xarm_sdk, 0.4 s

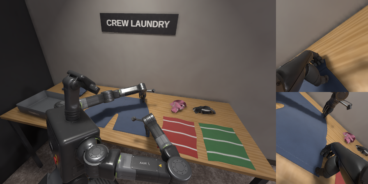R 494 -128 19, 0 0 -100, 83 56 0, 45, tips 15 17 125, 21 77 125, 4 77 125, -12 77 122, -28 79 109. L 759 180 19, 0 0 -100, -75 -66 0, 45, tips 15 -17 124, 21 -77 126, 4 -77 125, -12 -77 122, -28 -80 109. Base. Camera -23 -561 733, 59 63 -50, 73 -68 2
right.set_servo_cartesian([493.6, -128.0, 19.0, -179.8, 0.0, 124.0])
right.set_gripper_position(400)
right.move_thumb(14.9, 16.7, 124.5)
right.move_index(20.6, 76.7, 125.3)
right.move_middle(4.2, 77.0, 125.3)
right.move_ring(-12.2, 77.5, 121.6)
right.move_little(-27.9, 79.1, 109.4)
left.set_servo_cartesian([759.1, 179.8, 18.6, 179.9, 0.3, -49.0])
left.set_gripper_position(396)
left.move_thumb(14.7, -16.8, 124.5)
left.move_index(20.8, -76.5, 125.5)
left.move_middle(4.3, -76.7, 125.4)
left.move_ring(-12.2, -77.4, 121.6)
left.move_little(-27.6, -79.8, 109.1)
base.move(0.0, 0.0, 0.0)

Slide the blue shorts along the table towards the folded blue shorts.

right.set_servo_cartesian([493.4, -128.0, 15.4, -179.8, 0.0, 124.0])
right.set_gripper_position(399)
right.move_thumb(14.6, 15.9, 124.1)
right.move_index(20.6, 76.5, 125.3)
right.move_middle(4.2, 77.7, 125.3)
right.move_ring(-12.3, 77.3, 121.6)
right.move_little(-27.9, 78.9, 109.4)
left.set_servo_cartesian([758.4, 180.1, 15.1, 179.9, 0.2, -48.9])
left.set_gripper_position(398)
left.move_thumb(14.8, -16.5, 124.5)
left.move_index(20.6, -76.7, 125.5)
left.move_middle(4.3, -76.6, 125.4)
left.move_ring(-12.2, -77.2, 121.5)
left.move_little(-27.6, -80.0, 109.1)
base.move(0.1, 0.0, 0.0)
